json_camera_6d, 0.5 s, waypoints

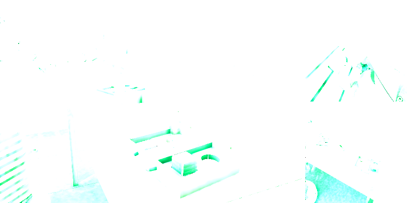R -214 -165 1794, 44 89 -12, 66 -22 72, 18, tips 15 23 125, 15 70 125, 6 43 74, -10 41 66, -21 39 60. Base. Camera 495, 2 -95 -31
{"arm": {"position": [-0.214, -0.165, 1.794], "rotation": [-0.617, 0.394, 0.681, 0.655, -0.222, 0.722], "gripper": 0.018, "thumb": [0.015, 0.023, 0.125], "index": [0.015, 0.070, 0.125], "middle": [0.006, 0.043, 0.074], "ring": [-0.010, 0.041, 0.066], "little": [-0.021, 0.039, 0.060]}, "base": [0.000, 0.000, 0.000]}

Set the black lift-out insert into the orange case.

{"arm": {"position": [-0.199, -0.105, 1.797], "rotation": [-0.613, 0.401, 0.681, 0.656, -0.221, 0.721], "gripper": 0.018, "thumb": [0.015, 0.024, 0.124], "index": [0.015, 0.070, 0.126], "middle": [0.006, 0.044, 0.073], "ring": [-0.010, 0.041, 0.065], "little": [-0.021, 0.040, 0.060]}, "base": [0.000, 0.000, 0.000]}
